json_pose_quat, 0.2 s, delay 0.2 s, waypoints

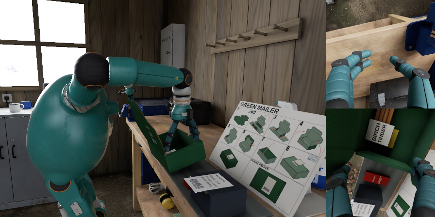R 383 -433 132, 7 11 -99, 91 41 11, 126, tips 0 -75 145, 12 74 146, -12 74 146. L 339 399 147, 24 8 -97, 22 97 13, 39, tips 0 28 145, 12 -28 147, -12 -28 147. Base. Camera 92 -1129 375, 29 94 -16, 96 -29 1
{"right": {"position": [0.383, -0.433, 0.132], "rotation": [0.001, -0.541, -0.838, -0.065], "gripper": 0.126, "thumb": [0.000, -0.075, 0.145], "index": [0.012, 0.074, 0.146], "middle": [-0.012, 0.074, 0.146]}, "left": {"position": [0.339, 0.399, 0.147], "rotation": [0.117, 0.117, 0.985, 0.053], "gripper": 0.039, "thumb": [0.000, 0.028, 0.145], "index": [0.012, -0.028, 0.147], "middle": [-0.012, -0.028, 0.147]}, "base": [0.000, 0.000, 0.000]}

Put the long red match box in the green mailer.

{"right": {"position": [0.415, -0.524, 0.114], "rotation": [0.001, -0.700, -0.715, -0.002], "thumb": [0.000, -0.074, 0.145], "index": [0.012, 0.073, 0.146], "middle": [-0.012, 0.073, 0.147]}, "left": {"thumb": [0.000, 0.028, 0.144], "index": [0.012, -0.028, 0.146]}}
